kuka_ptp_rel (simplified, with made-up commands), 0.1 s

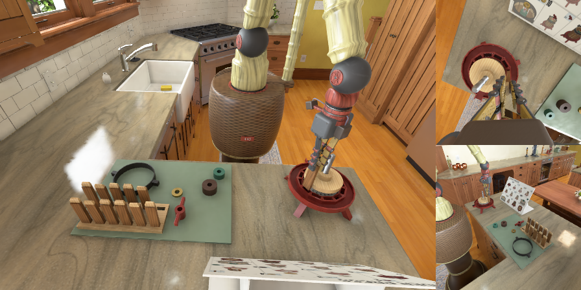R joints -20 13 29 103 -1 34 -8, 525 168 192, 0 0 -100, 48 -88 0, 10. Torso joints 413. Base. Camera 1028 -127 653, -79 -1 -62, -2 100 1

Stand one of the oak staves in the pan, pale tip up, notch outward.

PTP_REL {A1 0.00, A2 0.19, A3 0.12, A4 -0.07, A5 0.00, A6 -0.25, A7 0.00}
GRIP(0.0)
